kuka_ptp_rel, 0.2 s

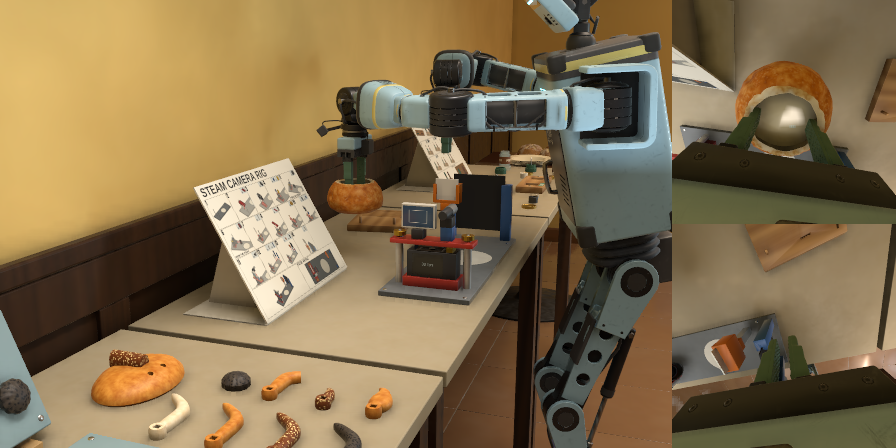R joints 116 44 -94 124 102 -89 95, 359 -165 1095, 0 0 -100, -27 -96 0, 14. L joints 100 9 -84 55 84 -93 28, 590 73 1037, 0 0 -100, -32 -95 0, 63. Torso joints 498. Base. Camera 381 2009 1376, 13 -97 -22, -99 -13 -2

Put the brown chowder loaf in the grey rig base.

L: PTP_REL {A1 1.72, A2 4.46, A3 0.31, A4 9.82, A5 2.10, A6 -1.76, A7 0.46}
L: GRIP(65.1)
